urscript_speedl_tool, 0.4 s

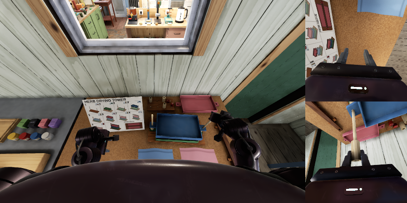R 378 541 283, 26 73 64, -92 0 39, 26. L -251 612 133, 0 100 6, 0 6 -100, 48. Base. Head 0 54. Camera 842, 0 81 58, 100 0 0

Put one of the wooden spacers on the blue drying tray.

speedl(in_tool([0.023, 0.000, 0.026, 0.00, 0.00, 0.00]), a=5) # right
rq_move(205) # right
speedl(in_tool([0.000, 0.000, 0.000, 0.00, 0.00, 0.00]), a=5) # left
rq_move(143) # left
set_base([0.000, 0.000, 0.000])
set_head([0.00, 0.00])
